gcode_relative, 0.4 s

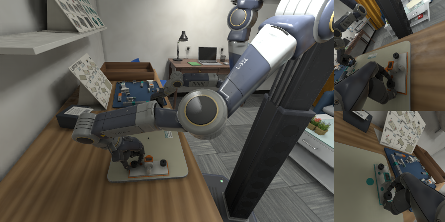R 451 -203 834, 0 0 -100, 89 -46 0, 16, tips 14 25 124, 15 69 125, 6 44 65, -10 41 57, -22 41 52. L 473 221 833, -1 0 -100, 68 73 0, 18, tips 16 -24 124, 15 -70 126, 7 -45 63, -10 -43 56, -22 -42 51. Base. Camera 339 600 1298, 5 -86 -51, -99 -9 5

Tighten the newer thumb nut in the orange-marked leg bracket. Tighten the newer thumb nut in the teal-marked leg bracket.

T1 G91 G1 X-0.6 Y-0.4 Z5.9 A0.2 B0.3 C23.5 S17.9
T1 M100 (thumb) 0.4 -0.9 0.0
T1 M100 (middle) 0.0 0.1 3.9
T1 M100 (ring) 0.1 0.5 3.0
T1 M100 (little) 0.8 -2.1 5.3
T2 G91 G1 X-0.2 Y-0.6 Z5.6 A0.0 B0.1 C23.3 S17.8
T2 M100 (middle) 0.0 1.4 7.6
T2 M100 (ring) 0.2 2.0 7.4
T2 M100 (little) -0.1 2.2 6.8
